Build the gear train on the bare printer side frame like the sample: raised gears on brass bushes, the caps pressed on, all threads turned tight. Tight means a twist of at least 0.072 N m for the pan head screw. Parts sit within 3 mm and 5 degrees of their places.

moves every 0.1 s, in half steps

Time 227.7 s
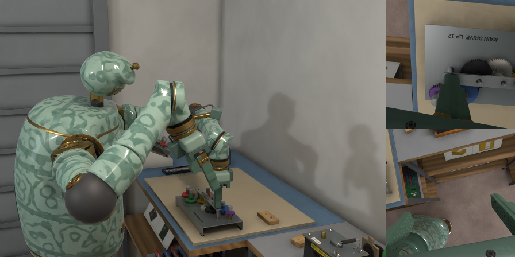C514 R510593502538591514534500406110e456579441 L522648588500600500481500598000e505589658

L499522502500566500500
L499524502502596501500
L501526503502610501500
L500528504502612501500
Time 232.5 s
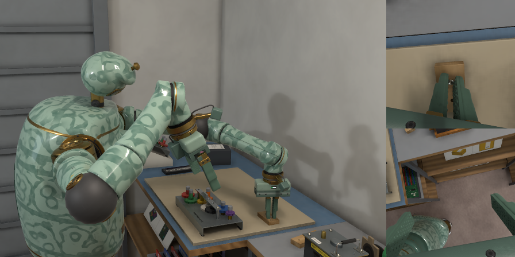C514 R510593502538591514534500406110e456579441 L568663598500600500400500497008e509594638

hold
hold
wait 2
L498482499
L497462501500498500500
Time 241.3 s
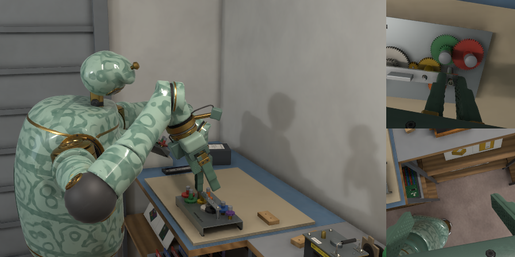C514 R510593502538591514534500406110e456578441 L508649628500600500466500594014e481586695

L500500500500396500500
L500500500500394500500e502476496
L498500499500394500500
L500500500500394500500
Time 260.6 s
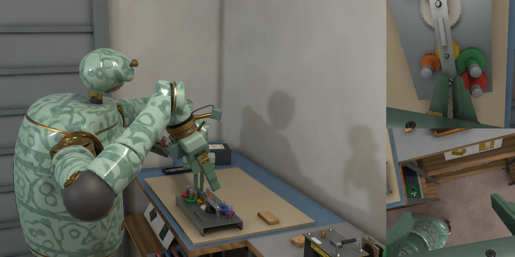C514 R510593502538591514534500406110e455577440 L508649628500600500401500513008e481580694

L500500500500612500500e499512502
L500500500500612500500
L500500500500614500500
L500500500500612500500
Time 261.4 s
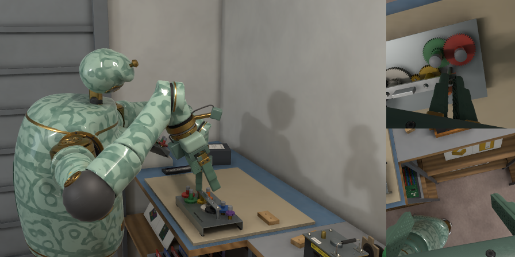C514 R510593502538591514534500406110e455578440 L508649628499600500522500598008e481588695

L499500502500612500500
L499500502500612500500
L499500502500596500510
L499500502500520500507
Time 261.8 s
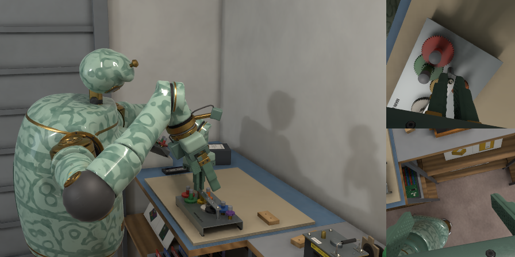C514 R510593502538591514534500406110e455578440 L508649628500600500585500553018e480592695

L498500499500438500500e504482502
L498500499500396500500
L498500499500388500500
L500500500500386500500
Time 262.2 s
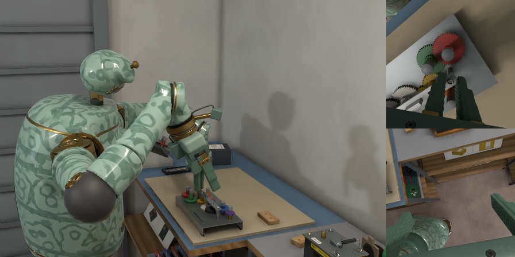C514 R510593502538591514534500406110e456578441 L508649628500600500539500592015e481588695

L500500500500386500500
L500500500500388500500
L498500499500388500500
L498500499500390500500
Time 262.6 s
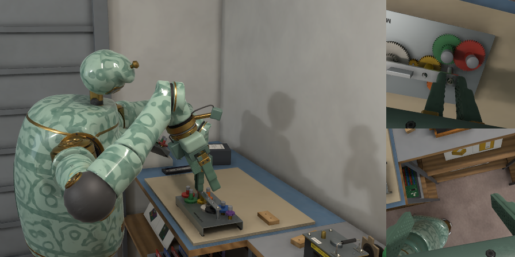C514 R510593502538591514534500406110e456578441 L508649628500600500458500591015e481584695

L498500499500388500500
L498500499500386500500
L498498499500386500500
L500498500500388500500
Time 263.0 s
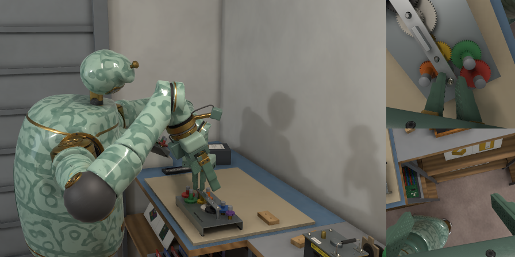C514 R510593502538591514534500406110e456578441 L508649628500600500404500530015e481581694

L500500500498390499500e500476496
L500500500500390500500
L498498499500388500500
L498498499500388500500
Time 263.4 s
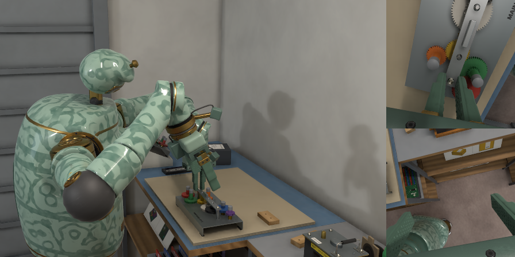C514 R510593502538591514534500406110e455578441 L508649628500600500413500450015e482576693

L500498500500388500500
L500500500500388500500
L498500499498388499500
L500498500498388499500
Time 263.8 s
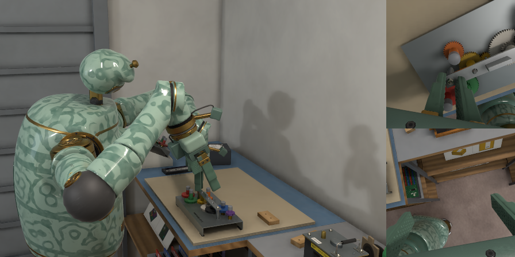C514 R510593502538591514534500406110e455578440 L508649628500600500479500402015e482572692

L500498500500388500500
L498500499499386502500
L498498499500394500500
L500498500500434500500
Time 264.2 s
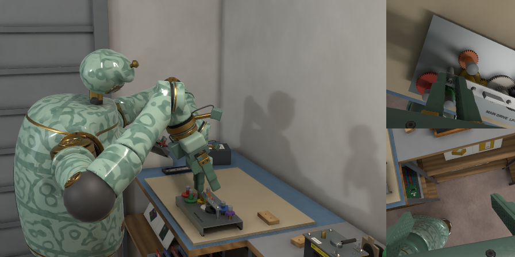C514 R510593502538591514534500406110e455578440 L508649628500600500556500417015e482568690

hold
hold
L499500502500500500500
hold
L498500499500508500485
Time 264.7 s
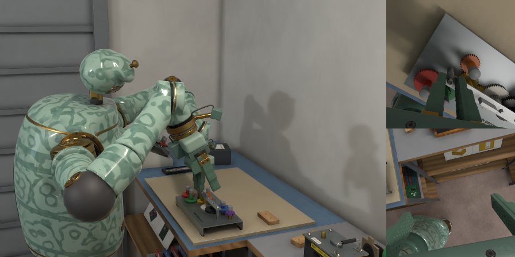C514 R510593502538591514534500406110e455578441 L508649628500600500565500424015e482567690

L498498499500546500500
L500498500500588500500
L500498500500610500500
L500498500500612500500
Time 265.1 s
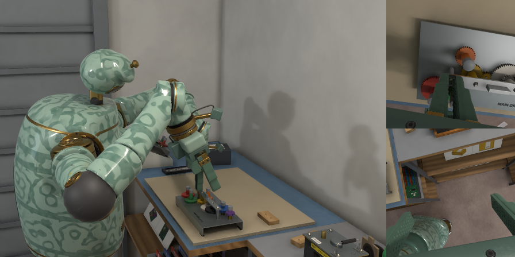C514 R510593502538591514534500406110e455578441 L508649628500600500517500401008e482571691

L500498500500612500500
L500498500500612500500
L500498500498610499500e496516507
L500498500498612499500
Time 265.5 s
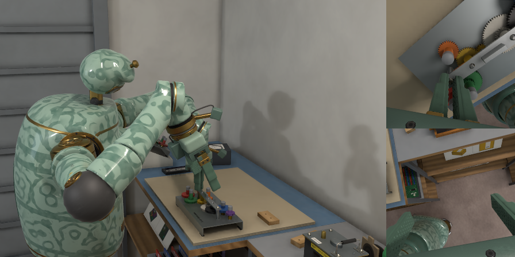C514 R510593502538591514534500406110e455578441 L508649628499600500439499421008e482575693

L500498500501614498500
L500498500501612498500
L500498500501610498500
L500498500501612498500
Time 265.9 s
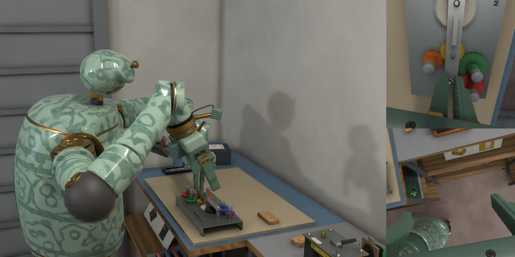C514 R510593502538591514534500406110e455578441 L508649628500600500400500492008e481579694

L500498500501612498500
L500500500500612500500
L500500500500614500500
L500500500501612498500e499510502
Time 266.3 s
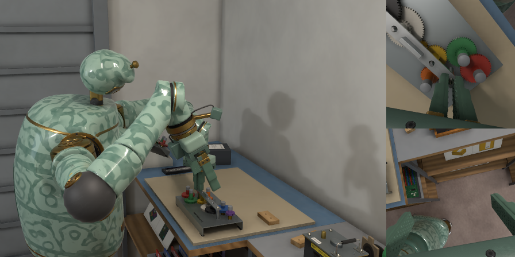C514 R510593502538591514534500406110e455578441 L508649628499600500427500569008e481583694

L500500500501612498500
L500500500500612500500
L500500500500612500500
L499500502500612500500
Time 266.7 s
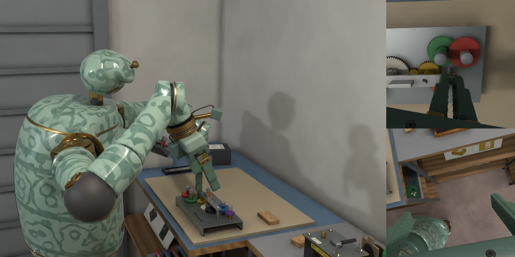C514 R510593502538591514534500406110e456578441 L508649628500600500502500600008e481586695

L499500502500612500500
L500500500501612498500
L500500500501612498500
L500500500500596500510
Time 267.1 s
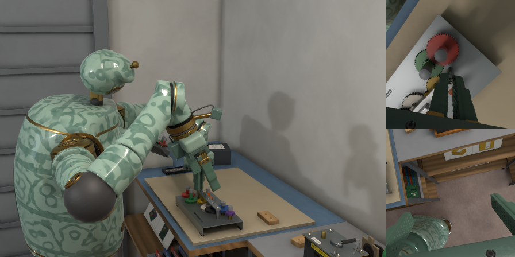C514 R510593502538591514534500406110e456578441 L508649628500600500575500566008e481590695

L499500502500520500507
L499500502500436500500
L498500499500396500500
L499500497498388499500
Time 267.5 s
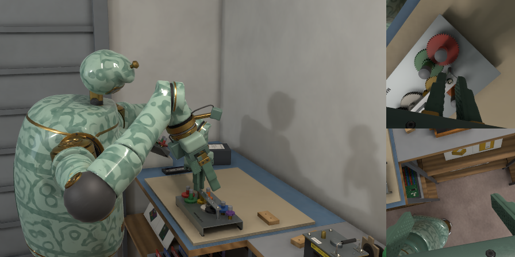C514 R510593502538591514534500406110e456578441 L508649628500600500557500582015e481590695

L500500500498388499500e501476498
L500500500500388500500
L498500499500388500500
L498500499500388500500
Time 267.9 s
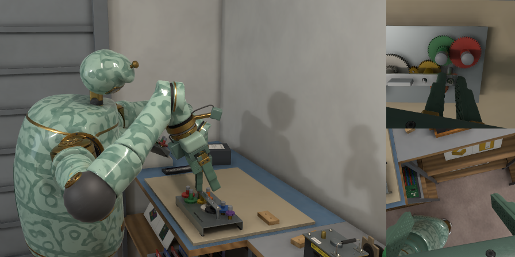C514 R510593502538591514534500406110e455578441 L508649628500600500477500597015e481585695

L500500500499388502500
L498500499499388502500
L498498499500388500500
L498498499500388500500
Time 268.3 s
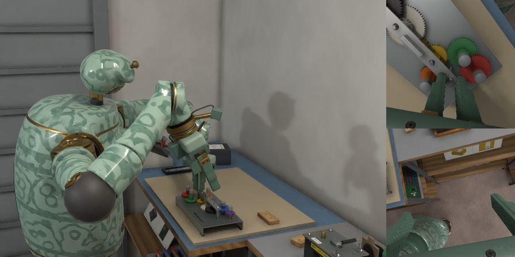C514 R510593502538591514534500406110e455578441 L508649628499600500413500549015e481582694

L500498500500388500500
L500500500500388500500
L500500500500388500500
L500498500500388500500
